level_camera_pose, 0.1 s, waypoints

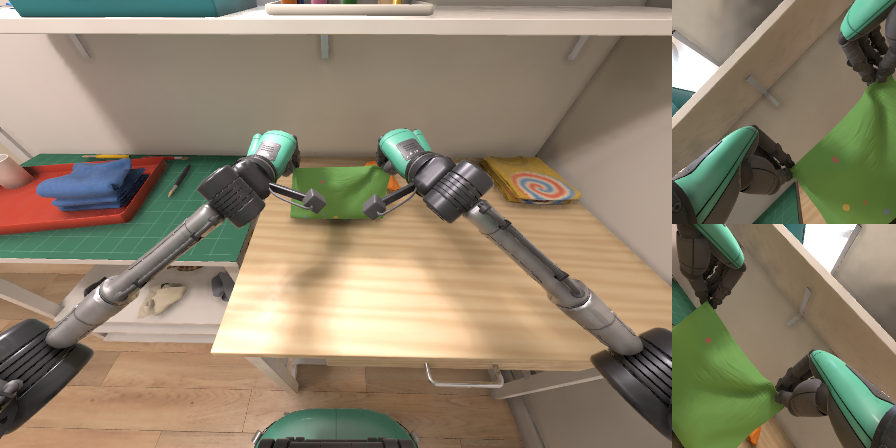R 105 266 424, 0 75 66, -34 -62 71, 0, tips 15 44 124, 22 52 126, 5 49 126, -13 47 122, -28 49 109. L -96 268 425, 0 75 66, -20 65 -74, 0, tips 14 -44 124, 23 -51 126, 3 -45 124, -12 -47 122, -27 -49 109. Base. Head 0 36. Camera 457, 0 73 68, 100 0 0
R526567356500575566466438571000t500500500i500500500m500500500r500500500l500500500 L476567356500575566480565426000t500500500i500500500m500500500r500500500l500500500 B500500500 E500500

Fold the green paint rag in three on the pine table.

R526569353500574567467436570000t504530484i497482492m500490495r500501500 L476570353501574567479566428000t505472485i495519491m502507496
